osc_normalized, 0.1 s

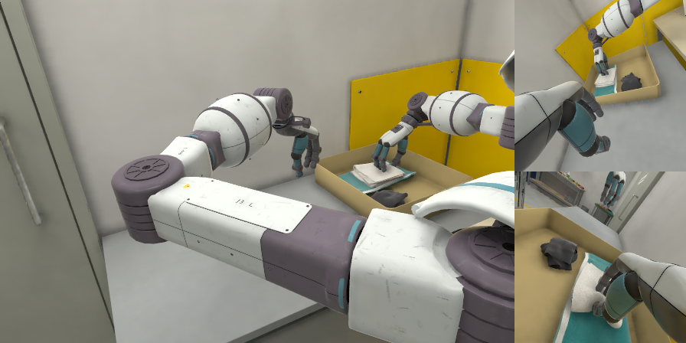R 893 -425 59, 1 14 -99, 13 98 14, 23, tips 22 37 153, 30 81 154, 6 80 154. L 781 6 220, 0 0 -100, -47 88 0, 46, tips 21 -25 153, 29 -91 154, 6 -91 154. Base. Camera -84 524 704, 83 -35 -44, -42 -90 -8

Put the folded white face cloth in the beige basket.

[0.000, -0.004, -0.001, 0.000, 0.000, 0.000, 0.59, -0.003, -0.011, 0.001, 0.001, 0.014, -0.001, -0.003, 0.017, 0.000, 0.000, 0.000, 0.000, 0.000, 0.000, 0.000, 0.23, 0.000, 0.000, 0.000, 0.000, 0.000, 0.000, 0.000, 0.000, 0.000, 0.000, 0.000, 0.000]
